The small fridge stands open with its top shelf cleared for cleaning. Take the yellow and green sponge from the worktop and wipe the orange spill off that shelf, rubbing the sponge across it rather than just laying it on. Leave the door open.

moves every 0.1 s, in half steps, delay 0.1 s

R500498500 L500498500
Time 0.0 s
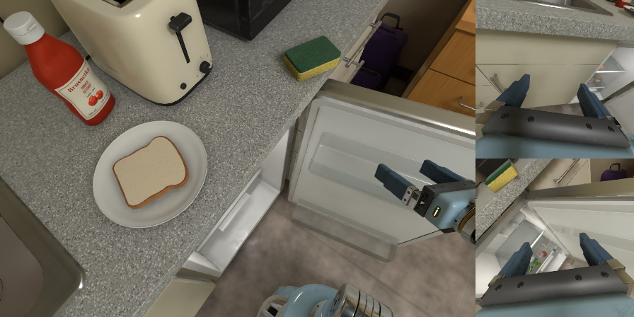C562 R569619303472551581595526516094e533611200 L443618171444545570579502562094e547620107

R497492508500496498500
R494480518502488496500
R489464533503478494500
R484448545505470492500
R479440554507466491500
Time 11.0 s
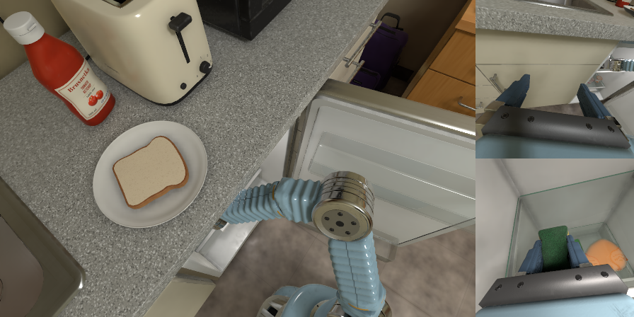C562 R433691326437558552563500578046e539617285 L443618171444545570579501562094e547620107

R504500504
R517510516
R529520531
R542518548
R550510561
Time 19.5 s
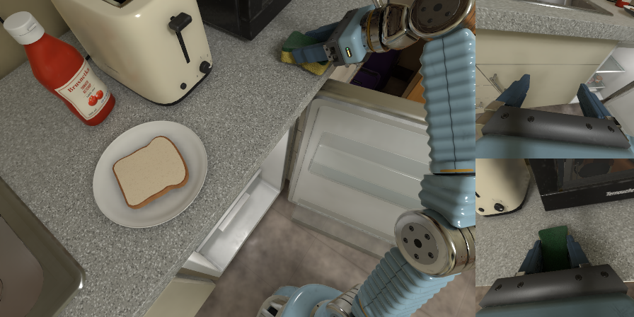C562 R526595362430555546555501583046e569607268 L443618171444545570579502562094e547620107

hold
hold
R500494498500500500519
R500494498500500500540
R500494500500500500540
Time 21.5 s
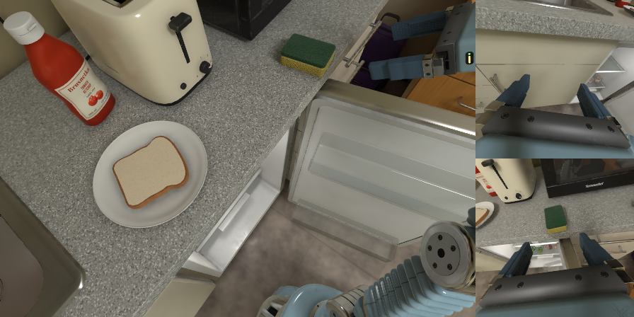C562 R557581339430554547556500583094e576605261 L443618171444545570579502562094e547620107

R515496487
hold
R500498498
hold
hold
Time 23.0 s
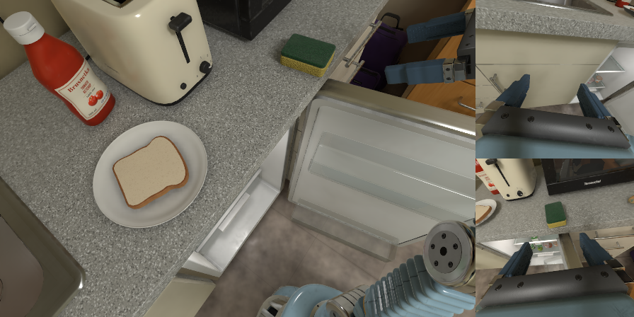C562 R560580337430555546555500583094e577605260 L443618171444545570579502562094e547620107

hold
hold
hold
hold
hold
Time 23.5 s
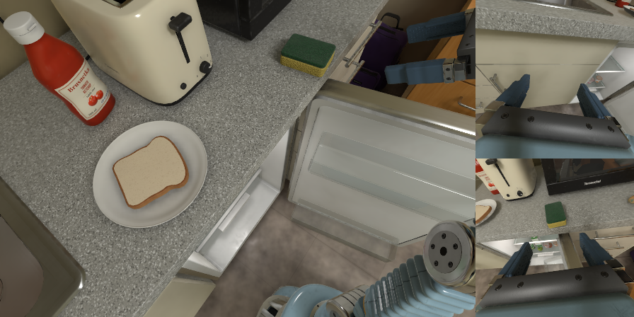C562 R560580337430555546555500583094e577605260 L443618171444545570579502562094e547620107

done
